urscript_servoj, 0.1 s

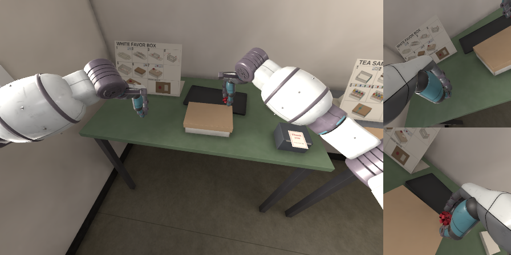R joints 84 38 -53 96 40 -79 43, 851 -177 918, 0 0 -100, 100 3 0, 44, tips 21 24 153, 30 89 155, 6 89 154. L joints 88 55 -63 117 46 -77 55, 726 209 936, 0 0 -100, -100 6 0, 0, tips 21 -50 153, 30 -65 154, 6 -63 153. Torso joints 431. Base. Head 0 47. Camera 218 0 1384, 68 0 -73, 0 -100 0
servoj([1.4668, 0.6658, -0.9163, 1.6763, 0.6908, -1.3750, 0.7507]) # right
rq_move(160) # right
set_thumb([0.021, 0.024, 0.153]) # right
set_index([0.030, 0.089, 0.155]) # right
set_middle([0.006, 0.089, 0.154]) # right
servoj([1.5336, 0.9560, -1.0966, 2.0404, 0.8006, -1.3437, 0.9534]) # left
rq_move(255) # left
set_thumb([0.021, -0.050, 0.153]) # left
set_index([0.030, -0.065, 0.154]) # left
set_middle([0.006, -0.063, 0.153]) # left
set_torso([0.431])
set_base([0.000, 0.000, 0.0000])
set_head([0.0003, 0.8190])

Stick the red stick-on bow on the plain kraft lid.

servoj([1.4796, 0.5782, -0.9489, 1.7134, 0.5990, -1.4879, 0.9029]) # right
rq_move(192) # right
set_thumb([0.022, 0.033, 0.152]) # right
set_index([0.030, 0.082, 0.153]) # right
set_middle([0.006, 0.087, 0.154]) # right
servoj([1.5348, 0.9568, -1.0954, 2.0420, 0.8011, -1.3440, 0.9537]) # left
rq_move(254) # left
set_thumb([0.022, -0.052, 0.152]) # left
set_index([0.030, -0.062, 0.154]) # left
set_base([0.000, 0.000, 0.0001])
